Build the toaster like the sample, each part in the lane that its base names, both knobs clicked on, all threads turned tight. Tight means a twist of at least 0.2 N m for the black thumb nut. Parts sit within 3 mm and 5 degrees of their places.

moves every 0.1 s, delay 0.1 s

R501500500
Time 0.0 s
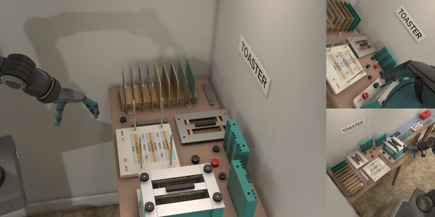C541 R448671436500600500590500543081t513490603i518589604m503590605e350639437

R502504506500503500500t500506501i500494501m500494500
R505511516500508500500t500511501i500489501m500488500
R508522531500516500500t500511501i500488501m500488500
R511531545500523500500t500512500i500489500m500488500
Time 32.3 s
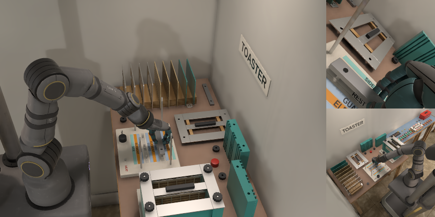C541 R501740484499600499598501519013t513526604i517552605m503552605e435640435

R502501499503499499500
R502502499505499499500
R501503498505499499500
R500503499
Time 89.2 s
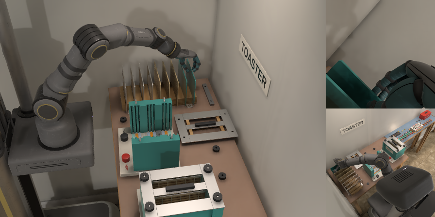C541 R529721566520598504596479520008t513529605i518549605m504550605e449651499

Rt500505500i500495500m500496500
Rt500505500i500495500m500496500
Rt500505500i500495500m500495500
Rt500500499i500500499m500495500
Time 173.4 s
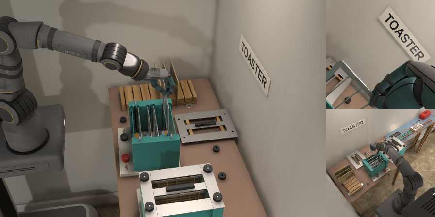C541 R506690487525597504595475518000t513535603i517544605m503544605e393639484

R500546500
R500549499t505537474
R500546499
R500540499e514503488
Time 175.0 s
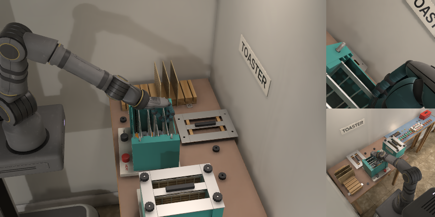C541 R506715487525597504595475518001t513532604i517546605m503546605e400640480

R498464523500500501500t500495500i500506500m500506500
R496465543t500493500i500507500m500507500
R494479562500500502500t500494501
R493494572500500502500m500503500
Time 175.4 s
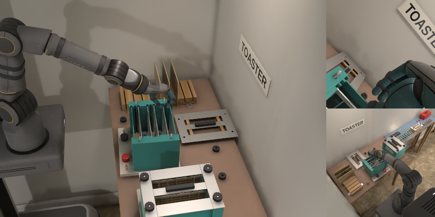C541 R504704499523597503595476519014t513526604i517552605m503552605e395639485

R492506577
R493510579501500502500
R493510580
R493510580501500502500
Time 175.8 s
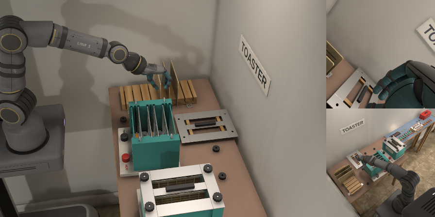C541 R500707525521598504596479519016t513525604i517554605m503553605e398640488

R493510579
R493512577500500501500
R493516567500500501500
R494521553
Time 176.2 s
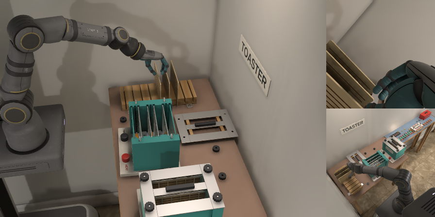C541 R496711551519598503596481519016t513525604i517554605m503553605e406643495

R497524532
R499524515501499500500
R500518503
hold
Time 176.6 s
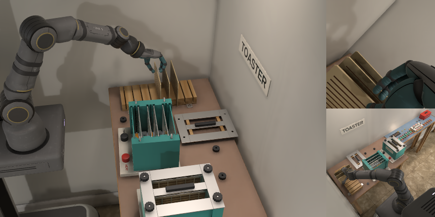C541 R495719560519598504596481520016t513525604i517554605m503553605e411646500

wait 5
R501499499
hold
hold
hold
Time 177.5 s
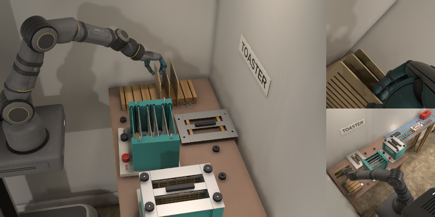C541 R495720560519598504596481520016t513525604i517554605m503553605e411646500

R501500499500501500500t500504500i500497500m500496500
R502501499
R502502499t500504500m500496500
Rt500504500i500497500m500496500
Rt500504500i501497500m500496500
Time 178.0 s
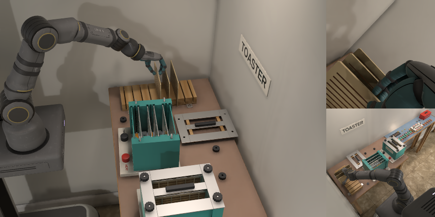C541 R496720559519598504596481519009t513529604i517551605m503549605e411646500

Ri501497500m500496500
Rt500504500i500497500m500495500
Rt500504500i500497500m500495500
Rt500499500i500496500m500501500
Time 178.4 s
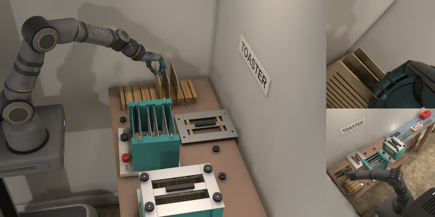C541 R496720559519598504596481519002t513532605i518547605m503545606e411646500

R500499500
R500498500i500496500
R500496500t501512496i499496498m501495498
R501494499t504530486i498485492m501488495
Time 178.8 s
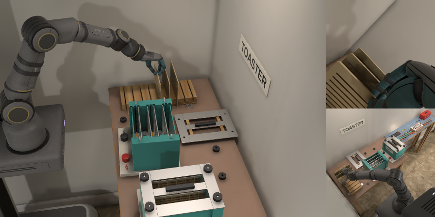C541 R496720560519598504596481519002t513530605i518544605m503546605e411646500

R501489499t507542472i498476484m501484491
R501478499t507542468i497473481m501483490
R500464499t507541469
R499445496
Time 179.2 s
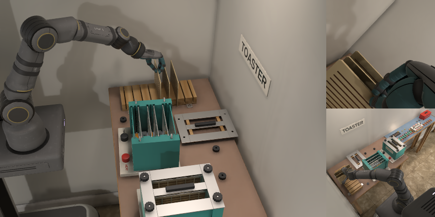C541 R496716560519598504596481519000t513536603i518544605m504544605e410645499

R498432489m501482489
R494429474
R491435458500501500500
R487449441
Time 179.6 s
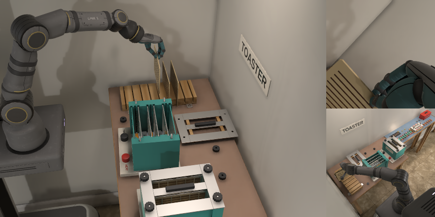C541 R495694555519598504596481519000t513536603i518544605m504544605e401641493

R484462430
R483472423500501501500
R483476421500502501500
R483477420
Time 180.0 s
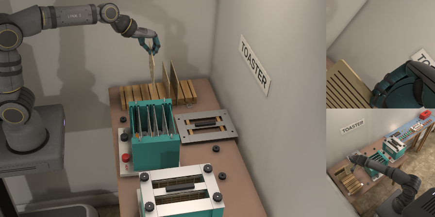C541 R490681531519598504597481518000t513536603i518544605m504544605e384638488

R483478420
R482478420500501500500
R483481422
R484496427499501500500t507539470m501482488
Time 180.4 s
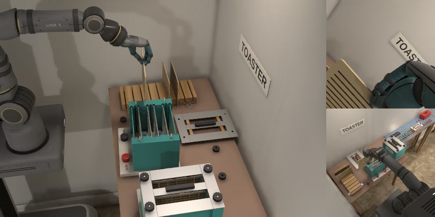C541 R485674504519598504597481516000t513536603i518544605m504544605e373639485

R486515435499501501500
R490529455
R495533475
R499524492
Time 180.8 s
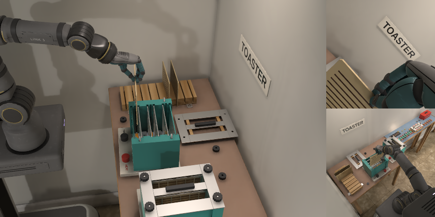C541 R481678484519598503597481515000t513536603i518544605m503544605e370640483

hold
R501504500500501500500
hold
hold
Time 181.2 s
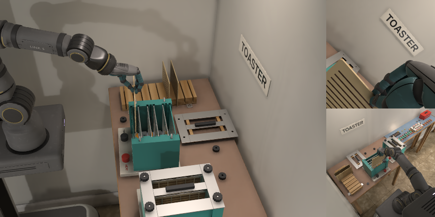C541 R481683483519598503597481515000t513536603i518544605m503544605e370640483

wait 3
R501499501
Rt507539472i497472481
hold
R501500500
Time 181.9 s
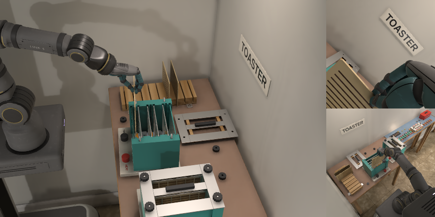C541 R481683483519598503597481514000t513536603i518544605m503544605e370640483

hold
hold
R502500497501497499500
R503500494501495498500
R503501494
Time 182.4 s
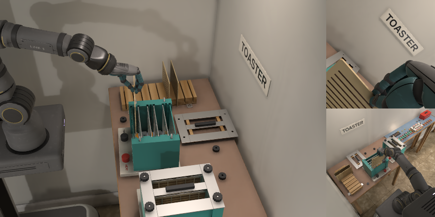C541 R482683483519598504597481516000t513536603i518544605m503544605e370640482

R502502496501498499500
R501505499
R500507499
R501506498
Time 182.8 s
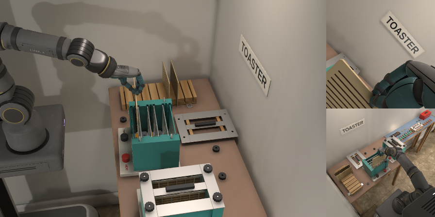C541 R482684482520598505596479518000t513535603i518544605m503544605e371640481

R501504496
R501503498499500500500t506539472m501481487
R501504501497500500500
R500505504496500500500
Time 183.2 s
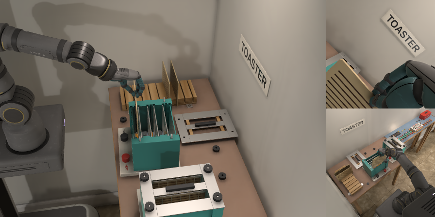C541 R482686481520598505596479518000t513535603i518544605m504544605e371640481

R500505506496500500500
R500504504497500500500
hold
hold
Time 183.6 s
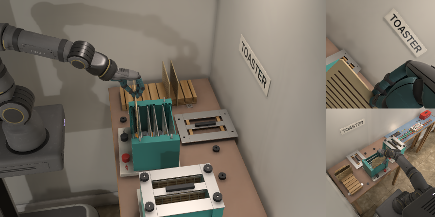C541 R482687483521598500596480519000t513535603i518544605m504544605e370640482

hold
R500511500
R500524500
R501540500
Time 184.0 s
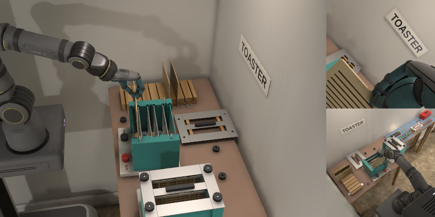C541 R482690483521598500596480519000t513535603i518544605m504544605e370640482

R501549500
R501554500
R500552500
R500542500
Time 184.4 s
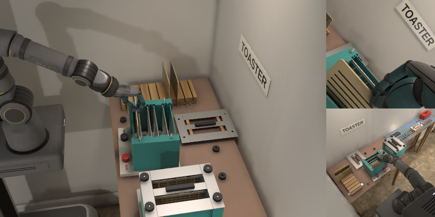C541 R482707483521598500596480519000t513535603i518544605m504544605e375639480

R500530499
R500517499
hold
hold
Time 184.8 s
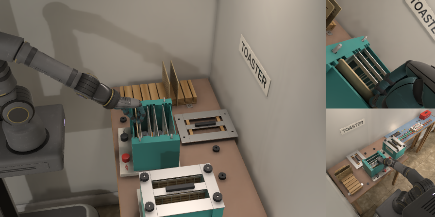C541 R482715483521598500596480519000t513535603i518544605m504544605e378639478

hold
hold
R501499500t502522489i498485492m500489494
Rt499500500i500499500m500499500
R501498500t500499500i500501500m500501500
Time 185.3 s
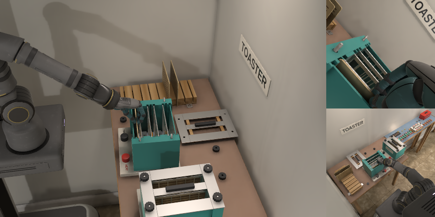C541 R482715483521598500596480519000t513534604i519544605m504544605e378639478

R501496500t500499500i499502500m500502500
R501486501t500499499i499502499m500502499
R502476507t500498499i500502499m500502499
R508475524t500493500i500508500m500507500
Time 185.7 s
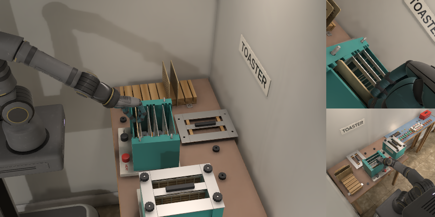C541 R482712484521598500596480519002t513532603i518547604m504547605e377639479

R515481544i500506501
R521492560501499501500
R523499568m499502500
R523504571
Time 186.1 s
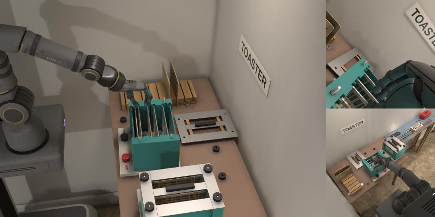C541 R487707501520598500596481520015t513526604i518553605m504553605e381638485

R523506572502500500500
R523506573
R523506573502499500500
R524505573502499500500
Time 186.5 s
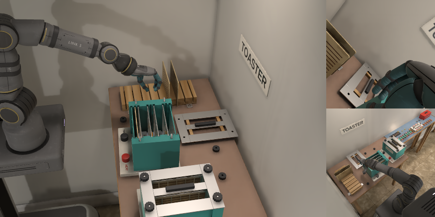C541 R494709525519598501596481520015t513525604i518553605m503553605e393639488

R524505572
R524505571502500500500
R523507569
R519513557
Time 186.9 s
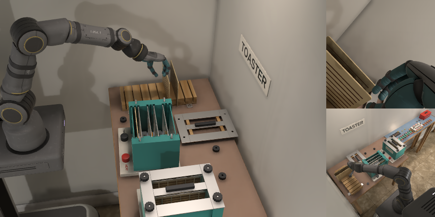C541 R501711550518598503596482520015t513525604i518553605m503553605e411644492

R514519543
R508523523
R503522510
R501516502
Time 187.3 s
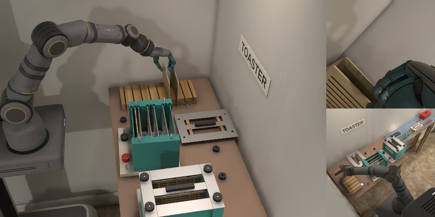C541 R504718561518598503596482520015t513525604i518553605m503553605e419650499

hold
hold
hold
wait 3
R500499499
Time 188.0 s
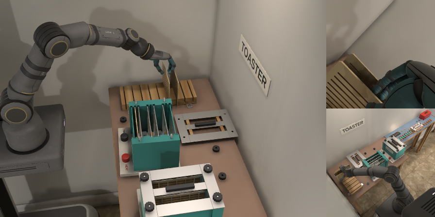C541 R504720561518598503596481520015t513525604i518553605m503553605e420650499

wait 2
R500500498501500500500t499504500i500495500m500495500
hold
Ri500495500m500495500
Rt500503500i500494500m500495500
Rt500503500i500495500m500495500
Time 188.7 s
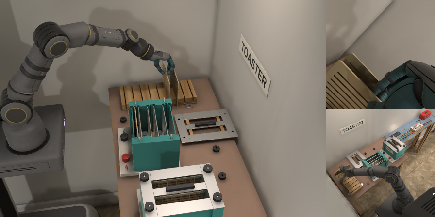C541 R504720561518598504596481520007t512529604i518548605m503548605e419650499

Rt500503501i500494500m500495500
Rt500504501m500496500
Rt501507497i499494497m501497498
Rt503525487i498483491m501492495
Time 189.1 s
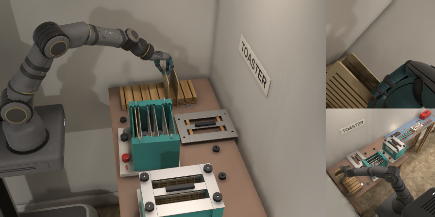C541 R504720561519598504596481520000t512531605i518544606m503544606e419650499

R500499499t506539473i497474483m501487491
R500497499t508541469i497471480m501485490
R500495499i497470480m501484490
R500493499t507539471
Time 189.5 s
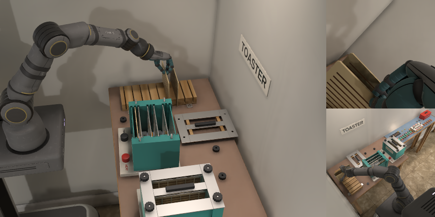C541 R504720561518598504596481520000t513534603i518543605m504543605e419650499

R500490499
R500481499
R500469499
R500451499e493494491
